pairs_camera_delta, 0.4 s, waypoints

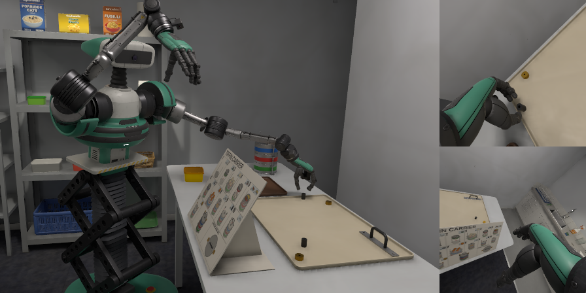R -113 -199 1073, -3 98 21, 82 15 -55, 96, tips 15 -12 123, 21 106 124, 4 106 125, -13 107 122, -28 104 102. L 371 179 1599, -4 98 21, -100 -2 -6, 32, tips 15 -23 124, 23 -70 126, 6 -70 126, -10 -40 66, -21 -39 59. Base. Camera 1312, 3 -98 -21

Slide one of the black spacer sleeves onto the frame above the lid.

R: position x=+0 y=+0 z=+0 | L: position x=+1 y=+23 z=+7 grip=-11 thumb thumb_x=+0 thumb_y=-5 thumb_z=+0 index index_x=+0 index_y=+7 index_z=+0 middle middle_x=+0 middle_y=+6 middle_z=+0 ring ring_x=+0 ring_y=+0 ring_z=+0 little little_x=-1 little_y=+0 little_z=+0
